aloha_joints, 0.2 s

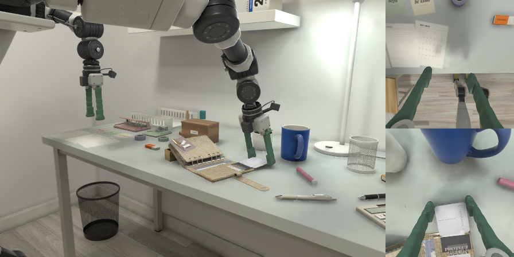R joints 114 21 -119 51 -50 2 -43, 782 -342 22, 30 -6 -95, -19 -98 0, 72. L joints 131 35 -114 118 -71 2 -13, 480 234 137, 0 0 -100, -9 -100 0, 83. Torso joints 444. Camera -91 -869 346, 70 68 -22, 70 -71 0
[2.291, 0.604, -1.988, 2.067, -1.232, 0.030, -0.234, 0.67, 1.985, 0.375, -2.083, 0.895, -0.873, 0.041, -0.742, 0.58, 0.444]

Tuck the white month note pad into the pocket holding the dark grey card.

[2.291, 0.604, -1.988, 2.066, -1.232, 0.030, -0.234, 0.67, 1.986, 0.375, -2.083, 0.895, -0.874, 0.041, -0.742, 0.55, 0.444]
